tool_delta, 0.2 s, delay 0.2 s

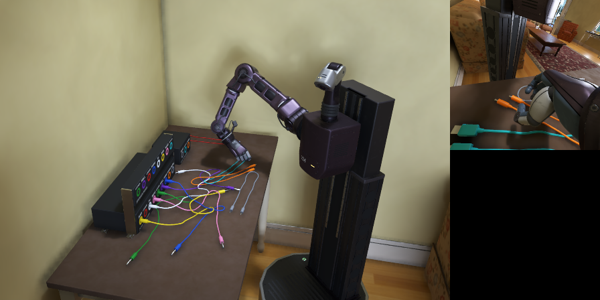R 107 996 1724, 36 90 25, 58 0 -81, 13, tips 14 21 91, 14 58 91, 5 36 62, -8 34 56, -18 33 50. Base. Camera 1054, 1 48 88, 100 -1 0

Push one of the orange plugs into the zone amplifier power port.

R506499507500500500501t499500500i500500500m500500501r500500500l500500500 B500500500
